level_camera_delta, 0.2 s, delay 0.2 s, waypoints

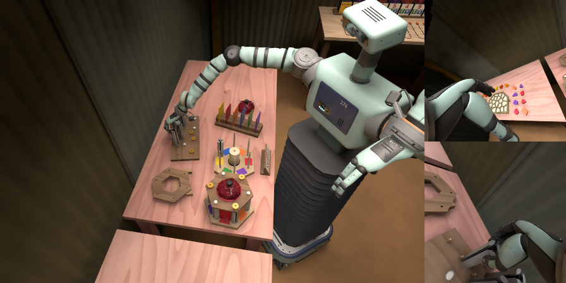R -234 994 942, 0 100 0, -98 0 -19, 23, tips 12 21 104, 21 56 106, 6 57 105. L 269 458 288, 0 100 0, 90 0 44, 81, tips 13 10 103, 18 -89 104, 3 -90 105. Base. Camera 1987, -3 76 66, 100 3 0

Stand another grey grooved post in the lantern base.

R519434488500500500485t502517495i499491498m500491497 L500500500500500500500 B500500501
